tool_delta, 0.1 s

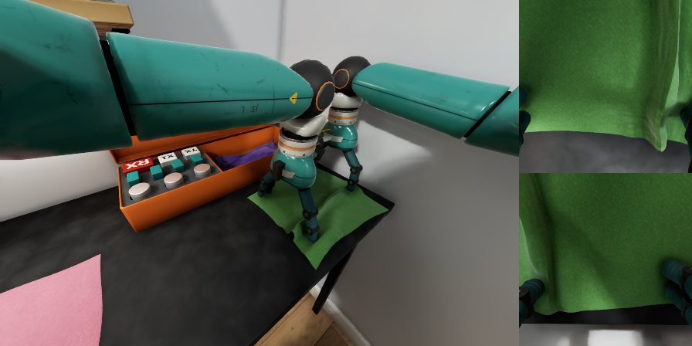R 191 276 384, 4 100 -4, -60 5 80, 104, tips 0 -62 145, 12 56 147, -12 61 146. L 56 278 260, -2 100 3, 58 3 -81, 126, tips 0 75 146, 12 -74 147, -12 -74 147. Base. Head -15 35. Camera 296, 0 57 82, 100 0 0

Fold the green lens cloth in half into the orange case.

R501504502501500500504i500509498m500501500 L501507501500500500500t500502499i500500500m500500500 B500500500
